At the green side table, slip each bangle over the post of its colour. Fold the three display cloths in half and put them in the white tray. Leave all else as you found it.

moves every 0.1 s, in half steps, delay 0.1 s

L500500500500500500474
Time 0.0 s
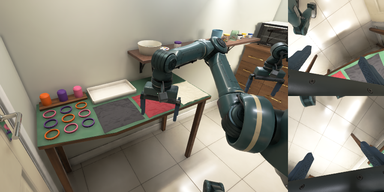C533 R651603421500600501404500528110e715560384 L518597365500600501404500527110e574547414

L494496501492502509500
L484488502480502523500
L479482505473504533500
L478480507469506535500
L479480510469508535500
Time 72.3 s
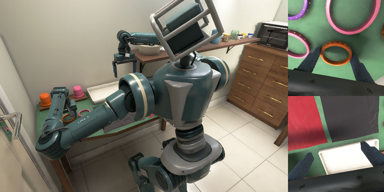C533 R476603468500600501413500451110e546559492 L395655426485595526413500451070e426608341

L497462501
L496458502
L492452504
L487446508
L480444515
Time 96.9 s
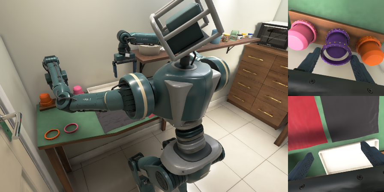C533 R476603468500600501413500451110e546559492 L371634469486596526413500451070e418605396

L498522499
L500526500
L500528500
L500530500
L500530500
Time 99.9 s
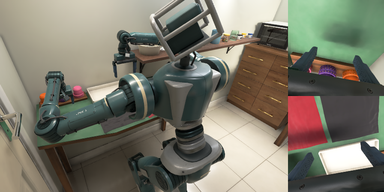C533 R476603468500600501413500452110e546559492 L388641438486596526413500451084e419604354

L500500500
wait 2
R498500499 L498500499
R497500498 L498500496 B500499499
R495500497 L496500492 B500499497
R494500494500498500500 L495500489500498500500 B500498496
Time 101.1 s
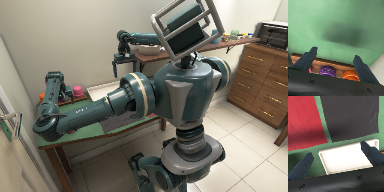C533 R476603468500600501413500451110e546559490 L388641438486596526413500451084e420599353

R486500488500496500500 L490500479 B500497492
R485500487 L488500478500496500500 B500497491
R483500486500496500500 L487500477 B500496491
R485500487 L486498474500496500500 B500496490
R485500487500496500500 L488498475 B500496490
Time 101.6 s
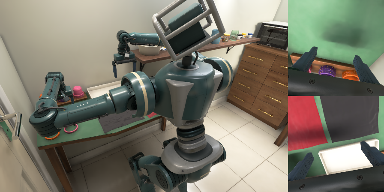C533 R476603467500600501413500451110e547559488 L388641438486595526413500451084e420587352

R485500487500496500500 L487498477500496500500 B500496490
R483500486500496500500 L487498477500496500500 B500496491
R482500488502496501500 L487498477500496500500 B500496491
R483500486502496501500 L488500475 B500496491
R485500487499496502500 L488502475500496500500 B500496491
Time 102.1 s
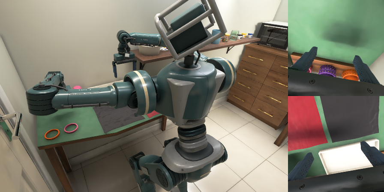C533 R476603468500600501413501451110e547559485 L388641438486596526413500451084e423570356

R486500488 L488500478 B500497491
R487500491500498500500 L489500481500498500500 B500497492
R487500491500496500500 L491500482500498500500 B500497493
R488500489 L492500483 B500497493
R491500492500498500500 L493500486500498500500 B500498494
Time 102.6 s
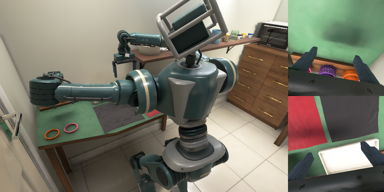C533 R476603468500600501413500451110e548560483 L388641438486595526413500451084e425565359

R491500492 L493500488 B500498495
R492500494 L495500489500498500500 B500498496
R495500497500498500500 L496500492500498500500 B500499497
R498500499 L498500496 B500499498
hold
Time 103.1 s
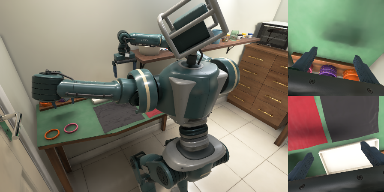C533 R476603468500600501413500452110e548560481 L388641438486595526413500451084e426563360

hold
hold
R498500499 L498500499
hold
hold
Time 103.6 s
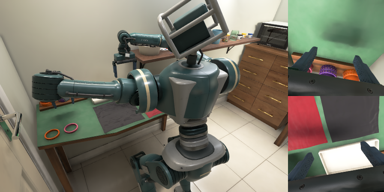C533 R476603468500600501413500452110e548560481 L388641438486595526413500451084e426563360

hold
L506500487
L514502476
L521502466
L525504459
L529506450
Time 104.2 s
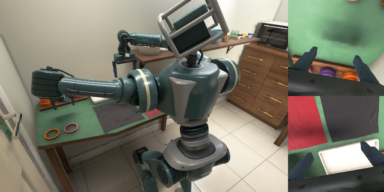C533 R476603468500600501413500452110e548560481 L391642433486595526413500451084e430556357

L531506444
L533508440
L534510439
L533514440
L531516444
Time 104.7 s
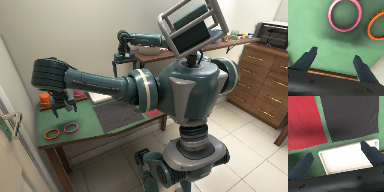C533 R476603468500600501413500452110e548560481 L400644418486595526413501451084e439547350

L529518450
L526518455497500501500
L520520467
L513522477
L508516488
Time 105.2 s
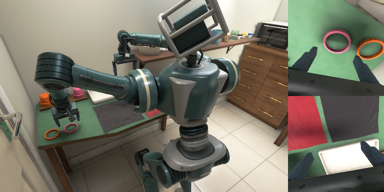C533 R476603468500600501413500452110e548560481 L406648407485596526413500451084e443544347

hold
hold
hold
L499506502
L499512502
L499520502
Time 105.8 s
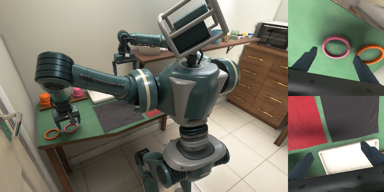C533 R476603468500600501413500452110e548560481 L407650406485596525413500451084e442544348

L500522500
L500522500
L500518500
hold
hold
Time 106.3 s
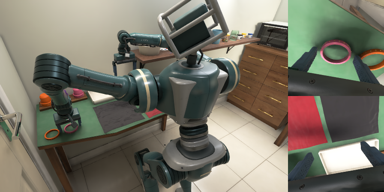C533 R476603468500600501413500452110e548560481 L407656406486596525413500451084e440546350

hold
L500500500502502501496
hold
L500500500500500500500
hold
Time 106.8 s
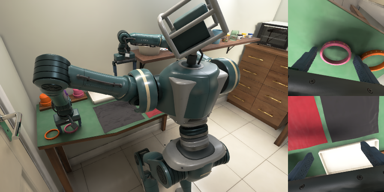C533 R476603468500600501413500452110e548560481 L407655406485595526413500451084e440546350

hold
hold
L500500500500500500496
hold
L502500501500500500496
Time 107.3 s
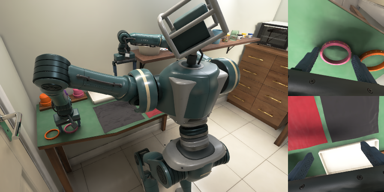C533 R476603468500600501413500452110e548560481 L407655406485595526413500451076e440546350

hold
L500500500500500500496
hold
L500500500500500500496
L500500500
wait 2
L499488504
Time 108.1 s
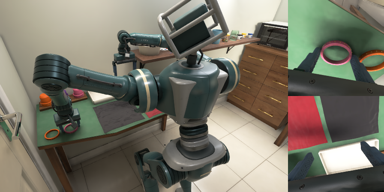C533 R476603468500600501413500452110e548560481 L407655406485595526413500451070e440546350

L498476511e507488500
L497468519
L494470530
L492472540
L491472549
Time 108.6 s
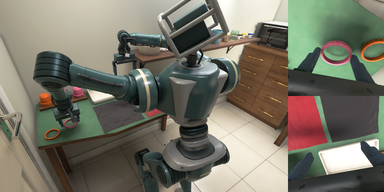C533 R476603468500600501413500452110e548560481 L405649412485596526413500451070e440544350

L489472555
L489472560
L488472564
L485470569
L485468572e471524529
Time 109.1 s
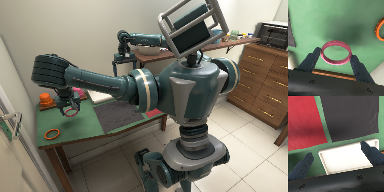C533 R476603468500600501413500452110e548560481 L402641430486596525413500451070e435549355

L486468575
L488468576503498499500
L488470576
L485470576e468542544
L483472575e472528556
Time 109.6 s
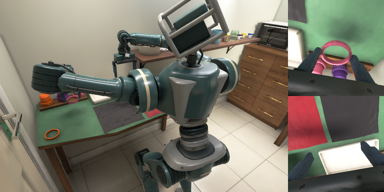C533 R476603468500600501413500452110e548560481 L399634447486596526413500451070e426559364

L484474574e481500567
L486478575e491478574
L489484574e498470578
L488490572e501474578
L488496564e504480573
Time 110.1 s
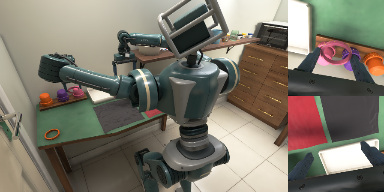C533 R476603468500600501413500452110e548560481 L394629468486596526413500451070e424555383

L489500560e503492567
L490504554
L492504548
L493506539
L494506530
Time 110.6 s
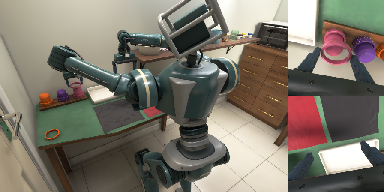C533 R476603468500600501413500452110e548560481 L392630480486595526413500451070e425554398

L498504518
hold
hold
L500500500
L500502500
L501508498
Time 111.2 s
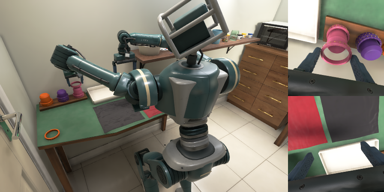C533 R476603468500600501413500452110e548560481 L392631482485595526413500451070e425554400

L504516498
L503522499
L500522500
L500520500
L500522500498500499500
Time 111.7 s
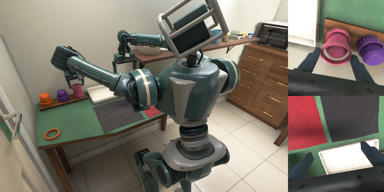C533 R476603468500600501413500452110e548560481 L392636482485595526413500451070e424556401

L500526500
L500528500
L500530500
L500530500
L500528500
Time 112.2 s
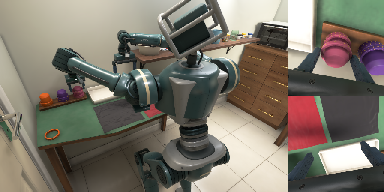C533 R476603468500600501413500452110e548560481 L392643482486596525413500451070e424559403

L500522500
L500512500
L500504500
hold
hold
L500502500500500500514
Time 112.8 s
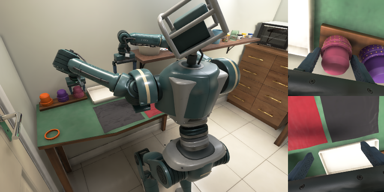C533 R476603468500600501413500452110e548560481 L392646482486596525413500451070e424560404

hold
hold
hold
hold
hold
L508492488
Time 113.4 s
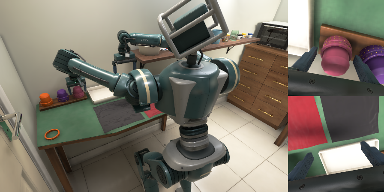C533 R476603468500600501413500452110e548560481 L392646482486596525413500451084e424560404

L516482472
L521476461
L522478460
L521480461
L519482465
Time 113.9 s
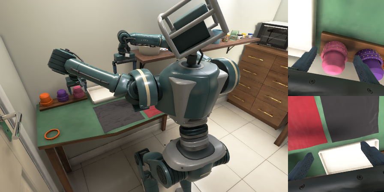C533 R476603468500600501413500452110e548560481 L397642474486596526413500451084e423556393

L514486468
L507492468
L502494465e501498467
L498498460e501502460
L497498455
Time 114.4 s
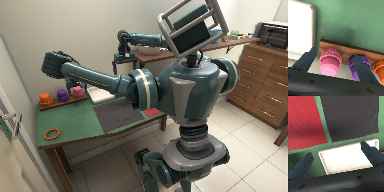C533 R476603468500600501413500452110e548560481 L399638465486596526413500451084e423555383

L495502446
L494502441
L492502437
L490504436e514504444
L488504432e523476455
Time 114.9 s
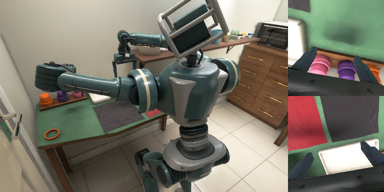C533 R476603468500600501413500452110e548560481 L398639449486596526413501451084e425561366

L486504428
L485506425
L485508422
L485510422
L485510422
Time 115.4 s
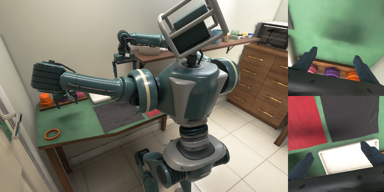C533 R476603468500600501413500452110e548560481 L394640429486595526413500451084e432552356

L485510425
L484510427
L485512429
L485514432
L486514438
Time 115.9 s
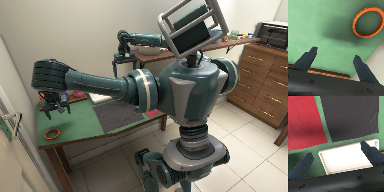C533 R476603468500600501413500452110e548560481 L390643412486595526413500451084e438550348

L487514443
L488514446
L489514452
L491516460
L491518470
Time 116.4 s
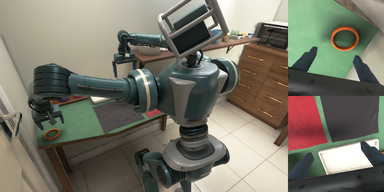C533 R476603468500600501413500452110e548560481 L387646399485595526413500450084e441551343

L495520479
L498514489
hold
hold
L500500500500502500500
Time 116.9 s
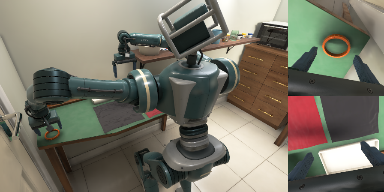C533 R476603468500600501413500452110e548560481 L386650395485595526413500450084e441553342

hold
hold
L501506498
L503512499
L502520501
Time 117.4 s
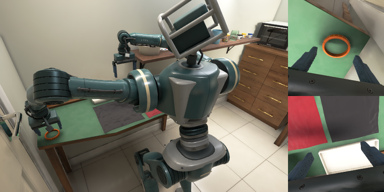C533 R476603468500600501413500452110e548560481 L386650394486595526413500451084e441553342

L502524501
L500522500
L498516499497498501500
L498510499
L500504500500500500500
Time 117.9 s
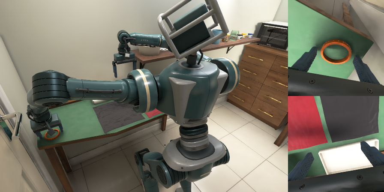C533 R476603468500600501413500452110e548560481 L386655395485596525413500450084e439555344

hold
hold
L500500500500500500496
hold
L500500500500500500496
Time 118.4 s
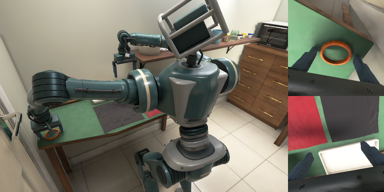C533 R476603468500600501413500452110e548560481 L386655395485596525413500451080e439555344

hold
L500500500500500500496
hold
L500500500500500500496
hold
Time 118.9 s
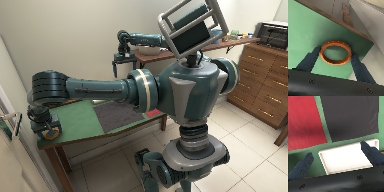C533 R476603468500600501413500452110e548560481 L386655395485596526413500451071e439555344

L500500500500500500496
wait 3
L498488503
L496474509
L489466519e500488507
L484468528
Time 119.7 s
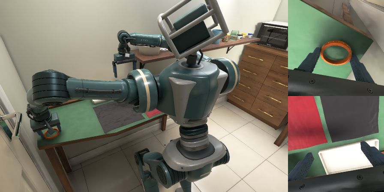C533 R476603468500600501413500452110e548560481 L386652396485596526413500451070e439554344

L477470538
L474470545
L470470552
L468470555
L465470559
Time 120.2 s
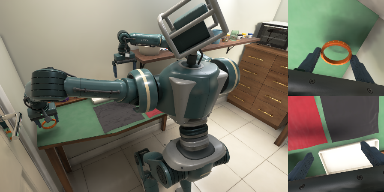C533 R476603468500600501413500452110e548560481 L379644407486596525413500451070e435556349

L463468562
L463466566
L461466568
L460468570
L460470570
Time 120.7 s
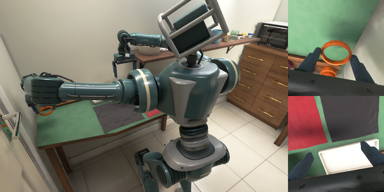C533 R476603468500600501413500452110e548560481 L369636424486596525413500451070e426568357

L462476564
L463482555502498501500
L465488556501496498500
L466490564
L469492568
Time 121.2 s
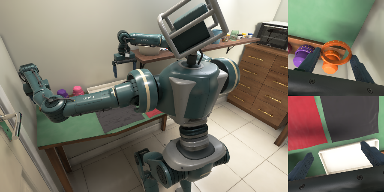C533 R476603468500600501413500452110e548560481 L359631439486596526413501450070e420598379

L469496561
L469500554501502503500
L472502549
L478502540
L480504533
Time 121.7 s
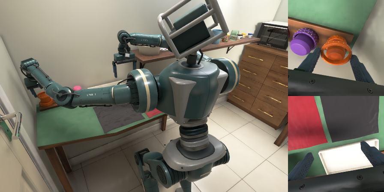C533 R476603468500600501413500452110e548560481 L352631454486596526413500450070e420597400

L487504520
L494502508500500500500
hold
hold
L496502499
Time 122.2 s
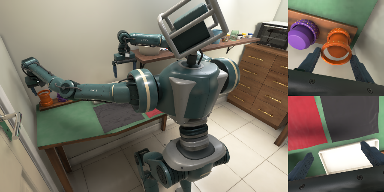C533 R476603468500600501413500452110e548560481 L350632457485596526413500450070e421594405

L493506500
L493510503
L496512502
L497516501
L498520499
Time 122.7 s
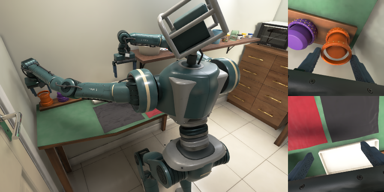C533 R476603468500600501413500452110e548560481 L348634457485596526413500450070e421594407

L500526500500502500500
L500528500
L500530500
L500530500
L500528500
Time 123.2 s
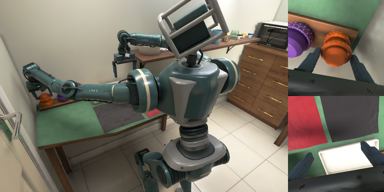C533 R476603468500600501413500452110e548560481 L348642457485596526413500451070e421597407

L500522500
L500512500
hold
hold
L500504500500500500514
